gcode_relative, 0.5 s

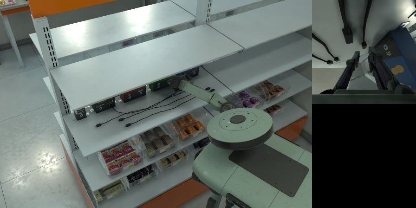R 703 -531 41, 11 -83 -55, 93 -11 34, 24. Base. Camera -132 809 1251, 48 -57 -67, -76 -65 1

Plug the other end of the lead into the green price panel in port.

G91 G1 X5.4 Y0.0 Z-15.2
